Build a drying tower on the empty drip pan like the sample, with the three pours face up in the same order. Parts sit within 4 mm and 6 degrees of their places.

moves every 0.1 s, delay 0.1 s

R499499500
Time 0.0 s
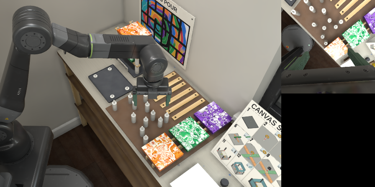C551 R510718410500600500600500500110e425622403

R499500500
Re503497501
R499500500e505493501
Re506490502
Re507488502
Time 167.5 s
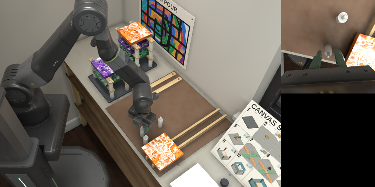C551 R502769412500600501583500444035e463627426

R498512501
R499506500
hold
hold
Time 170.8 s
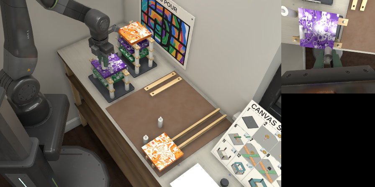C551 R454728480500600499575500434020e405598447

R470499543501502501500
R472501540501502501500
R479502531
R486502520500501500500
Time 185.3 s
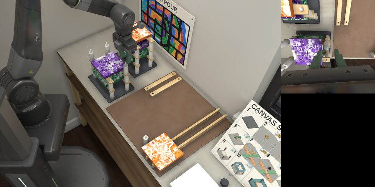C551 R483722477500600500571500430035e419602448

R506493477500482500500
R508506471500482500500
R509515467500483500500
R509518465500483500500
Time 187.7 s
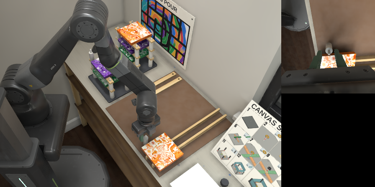C551 R505765401500600500581500558035e462625418

hold
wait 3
R499499501
R499499502
hold
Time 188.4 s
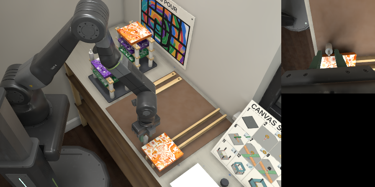C551 R505765401500600500581500558035e462626418

hold
hold
R500509501
R501518502
R500518502
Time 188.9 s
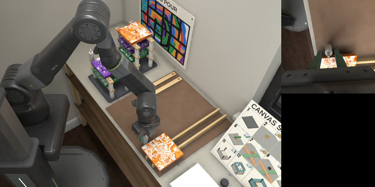C551 R505769401499600500581500558035e465628419

R499513501
hold
R499501500
hold
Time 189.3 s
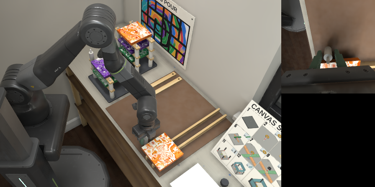C551 R505772401500600500581500558035e467631419

hold
R499500501500500500465
hold
hold
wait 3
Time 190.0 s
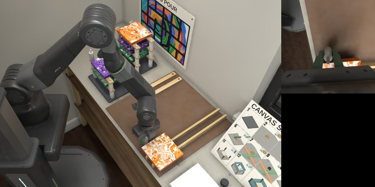C551 R505773402500600500581500558020e467631419

R499499500
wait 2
R499485501
R497471504500501500500
R490469515500505500500
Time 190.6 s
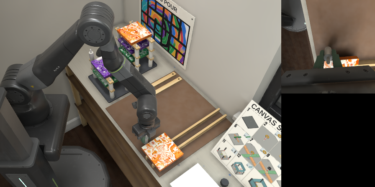C551 R505766402500600500581500558020e463626419

R484473527500509500500
R478473535500512500500
R475473539500513500500
R473473541500514500500
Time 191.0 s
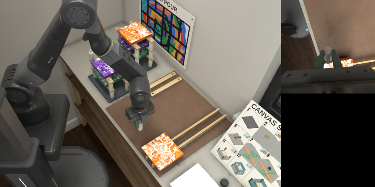C551 R496754416500600500590500543020e451615428

R473473542500514500500
R474473542500514501500
R474473542501514501500
R474474541501514500500
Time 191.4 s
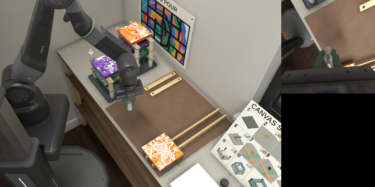C551 R485743434500600500597500523020e434606436

R473474541500514500500
R473473542500514500500
R474474542501514500500
R474478541501514501500
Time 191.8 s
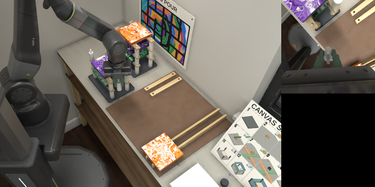C551 R473731453501600499600499501020e417599440

R474484540500513501500
R479493532500511500500
R486501522501507500500
R493503511501503501500
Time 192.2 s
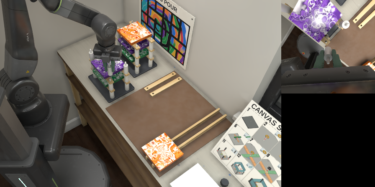C551 R464728466500600499599499485020e410598442

hold
hold
hold
hold
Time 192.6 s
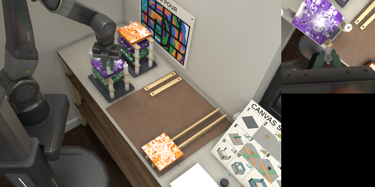C551 R464728467499600500599500485020e410598443

hold
hold
hold
R499500499
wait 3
R499512500
R499523500
R500525500
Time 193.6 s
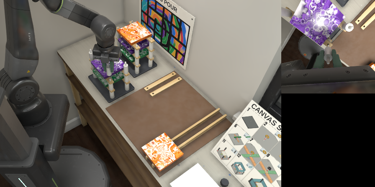C551 R464733467499600500599501485020e414600446

R500520499
R499515499
R498511500
R499506500
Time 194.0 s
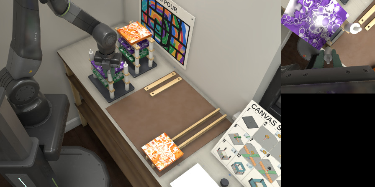C551 R464741467499600500599501485020e419603450

hold
hold
R499500499500501500510
hold
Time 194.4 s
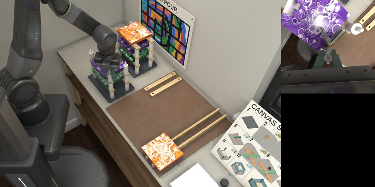C551 R464741467499600500599500484020e420603451

hold
hold
R499500500
hold
